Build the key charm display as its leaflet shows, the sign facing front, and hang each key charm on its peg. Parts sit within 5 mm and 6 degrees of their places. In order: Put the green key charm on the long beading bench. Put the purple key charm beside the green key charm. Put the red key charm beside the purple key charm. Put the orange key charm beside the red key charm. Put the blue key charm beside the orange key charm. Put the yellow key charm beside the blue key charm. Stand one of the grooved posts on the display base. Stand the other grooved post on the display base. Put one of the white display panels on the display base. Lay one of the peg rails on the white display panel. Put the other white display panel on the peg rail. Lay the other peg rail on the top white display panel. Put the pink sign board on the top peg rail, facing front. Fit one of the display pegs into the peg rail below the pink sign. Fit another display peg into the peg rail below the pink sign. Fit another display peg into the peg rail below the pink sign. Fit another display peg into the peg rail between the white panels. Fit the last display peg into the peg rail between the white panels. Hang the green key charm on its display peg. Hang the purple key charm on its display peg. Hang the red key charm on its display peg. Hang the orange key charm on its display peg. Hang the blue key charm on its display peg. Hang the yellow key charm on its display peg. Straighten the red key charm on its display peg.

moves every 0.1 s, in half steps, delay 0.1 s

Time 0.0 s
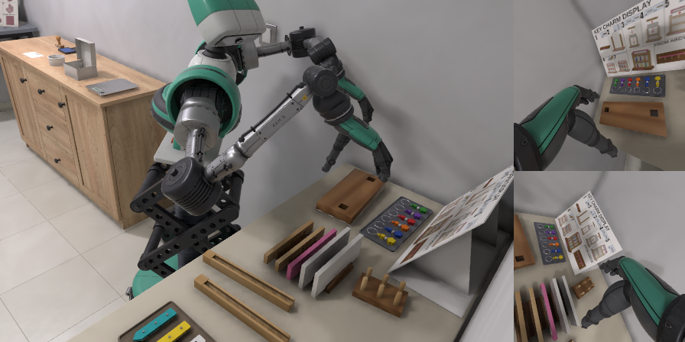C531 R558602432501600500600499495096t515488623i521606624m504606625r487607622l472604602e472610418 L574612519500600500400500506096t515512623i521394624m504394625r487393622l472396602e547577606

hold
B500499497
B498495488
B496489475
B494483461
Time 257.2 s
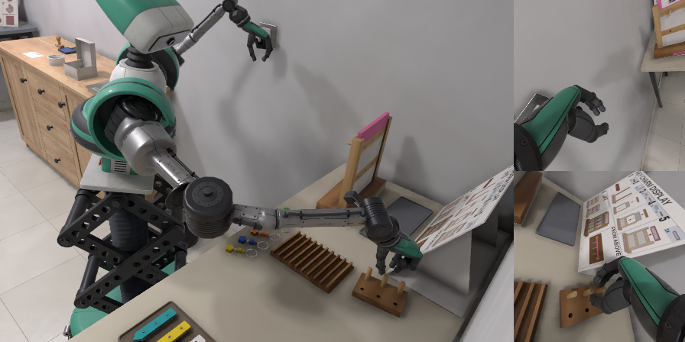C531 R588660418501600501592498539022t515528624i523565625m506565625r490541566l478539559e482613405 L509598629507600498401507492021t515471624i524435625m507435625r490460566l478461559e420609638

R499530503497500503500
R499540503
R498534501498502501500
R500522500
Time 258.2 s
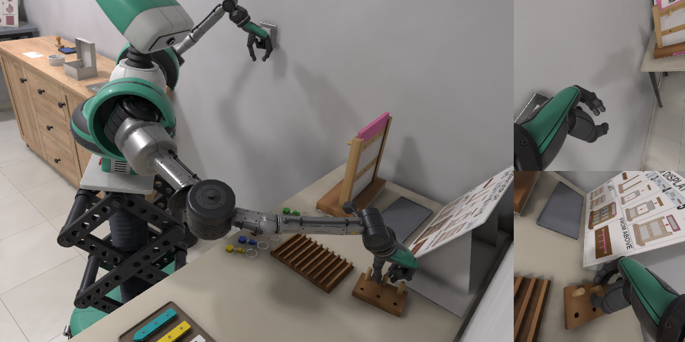C531 R588668418500600500592500538020t515529624i523564625m506564625r490541566l478539559e483615406 L509598629507600498401507492021t515471624i524435625m507435625r490460566l478461559e420609638

Rt499504500i500495500m500495500
Rt499504500i500495500m500495500
Rt500504500i500495500m500495500
Rt500504500i500494500m500495500
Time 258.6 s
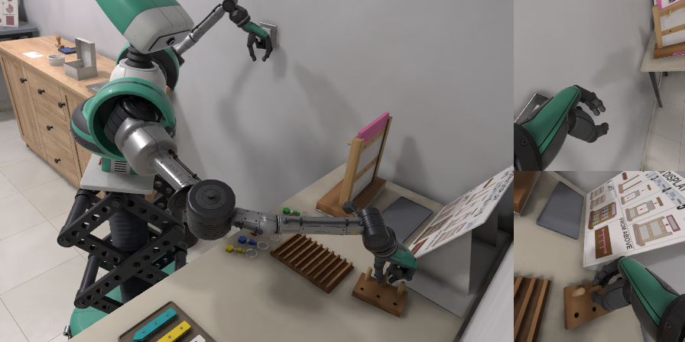C531 R588668418500600500592500538008t515535624i523558626m506558625r490541566l478539559e483615406 L509598629507600498401507492021t515471624i524435625m507435625r490460566l478461559e420609638

Rt501500500i500494500m500495500
Rt500503499i500498499m500499499
Rt501509497i499497498m500498498r500500498l501501499
Rt501516494i499496497m500496497r500500497l501500497
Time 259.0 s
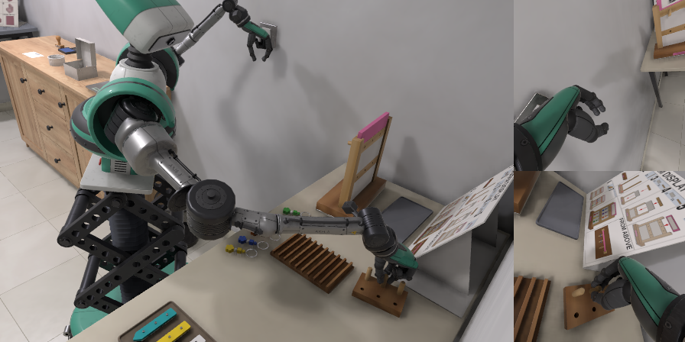C531 R588668418500600500592500538005t515534625i524554626m506555625r490541566l478539559e483615406 L509598629507600498401507492021t515471624i524435625m507435625r490460566l478461559e420609638

Ri498495497l501500497
Rt501513496i498494498m499493497r500500497l501500497
Ri498493498r500500497
Rl500500498
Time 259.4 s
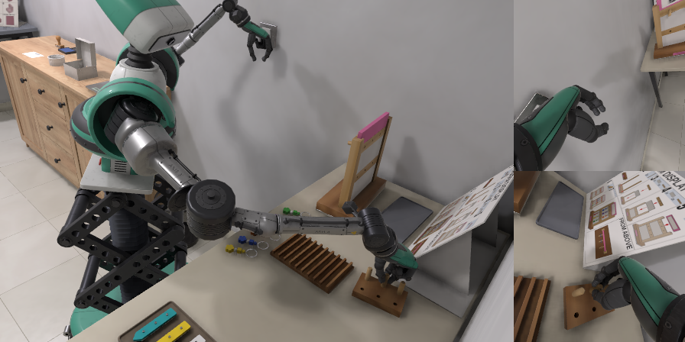C531 R588668418500600500592500538002t515538623i523555625m506556625r490540562l479539556e483615406 L509598629507600498401507492021t515471624i524435625m507435625r490460566l478461559e420609638

R500496500r500500497l500500498
R500494500
R500486500r500501497l500501498
R498478501498498501500e498484494
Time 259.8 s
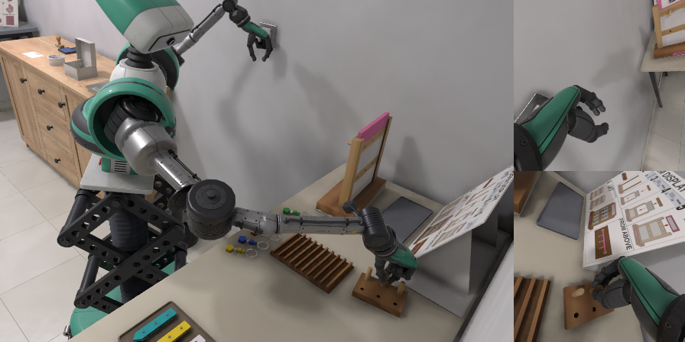C531 R588668418500600500592500538002t515538624i524554625m505556625r490540559l479539554e483615406 L509598629507600498401507492021t515471624i524435625m507435625r490460566l478461559e420609638

R493464511495494498500
R485454524490490495500r500501498l500501499
R476442540482482491500
R469432556473474490500
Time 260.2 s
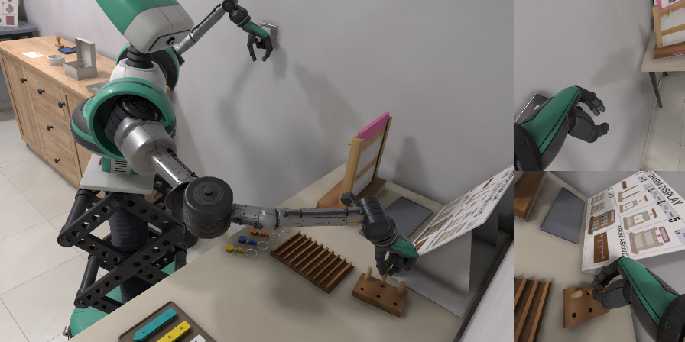C531 R586660421502600495590500543002t515538624i524554625m505556625r490542557l478541552e480611402 L509598629507600498401507492021t515471624i524435625m507435625r490460566l478461559e420609638

R460424572466468487500r499501499l500501499
R453418582460464484500
R450416586460460482500
R449416588458460483500
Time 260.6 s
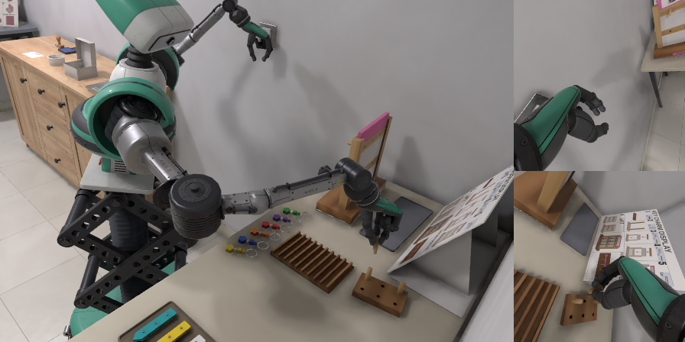C531 R578644435517595472579504562002t515538624i524554625m505556625r490543556l478542551e476606398 L509598629507600498401507492021t515471624i524435625m507435625r490460566l478461559e420609638

R449416588458460483500
R450416588459460485500
R452426587460462484500
R456442590463464486500e531484523
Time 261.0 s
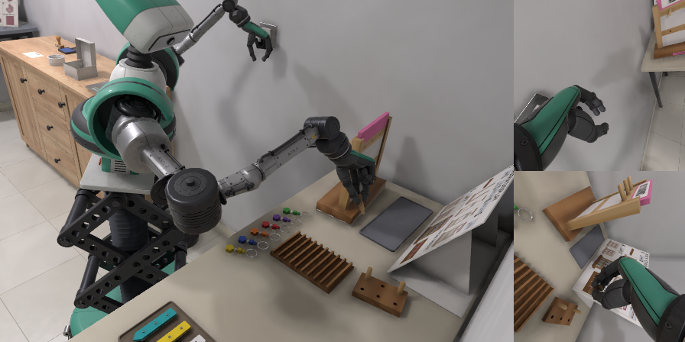C531 R568627452539580454560516578002t515538624i524554625m505556625r490543556l478542551e478603399 L509598629507600498401507492021t515471624i524435625m507435625r490460566l478461559e420609638

R462468596467470486500e539490531
R468492602473476488500
R477522608478482491500
R484546612480486490500
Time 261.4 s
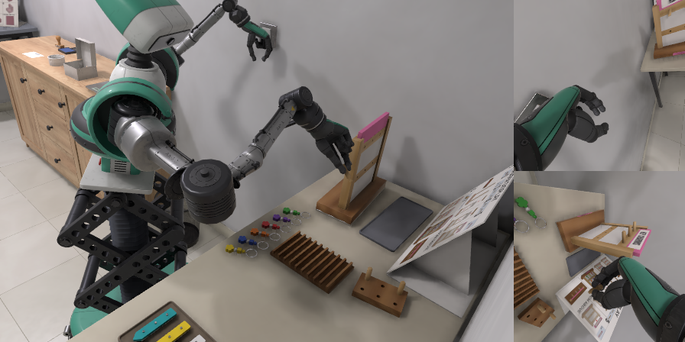C531 R561621471556564448546528584002t515538624i524554625m505556625r490543556l478542551e487603407 L509598629507600498401507492021t515471624i524435625m507435625r490460566l478461559e420609638

R494560608478488486500
R501564606475490483500
R509564599467490480500t500511496e549522591
R516566592460488476500
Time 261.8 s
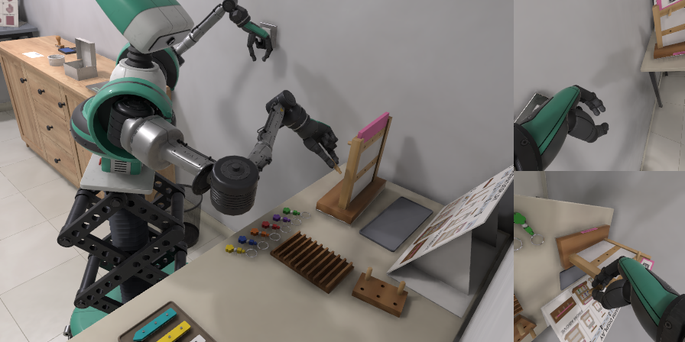C531 R561633493565549443543538582002t515538624i524554625m505556625r490543556l478542551e498609424 L509598629507600498401507492021t515471624i524435625m507435625r490460566l478461559e420609638

R523564583456488471500
R528562573456488471500
R534552554461490474500
R535542534467492480500
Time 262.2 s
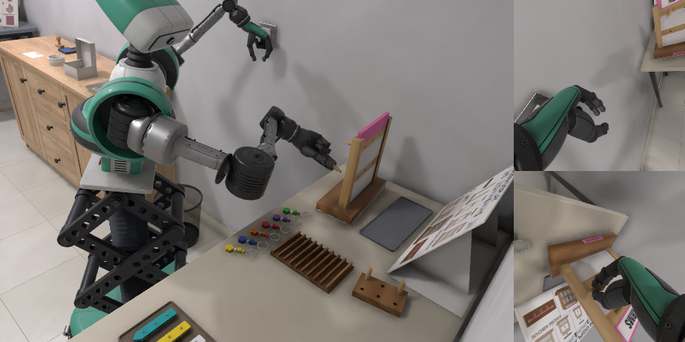C531 R566644509576517438546553571002t515538624i523554625m505556625r490543556l478542551e503613443 L509598629507600498401507492021t515471624i524435625m507435625r490460566l478461559e420609638

R534528513478494486500
R532518499487496492500
R524508489
R516502490
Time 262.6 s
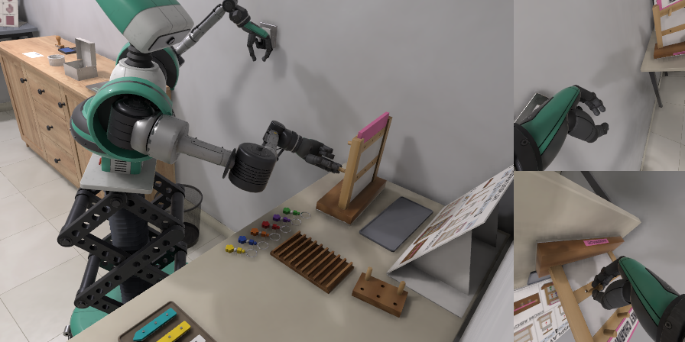C531 R572649512579501438550558565002t515538624i523554625m505556625r490543556l478542551e503614448 L509598629507600498401507492021t515471624i524435625m507435625r490460566l478461559e420609638

hold
R503500497
R499500498
hold
hold
